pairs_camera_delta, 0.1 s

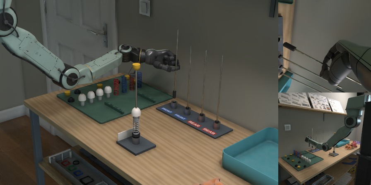R 179 -110 2077, 71 42 -56, 70 -30 65, 0, tips 22 46 128, 26 63 130, 8 54 76, -13 51 67. Base. Camera 947, 1 -92 -40

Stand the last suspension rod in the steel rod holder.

position x=-1 y=+10 z=+5 rotation rx=+0.1 ry=+0.2 rz=-0.5 thumb thumb_x=+3 thumb_y=+17 thumb_z=-11 index index_x=+3 index_y=-16 index_z=-12 middle middle_x=+0 middle_y=-1 middle_z=+1 ring ring_x=+0 ring_y=-1 ring_z=+1 | base forward=+0 left=+0 turn_left=+0.0
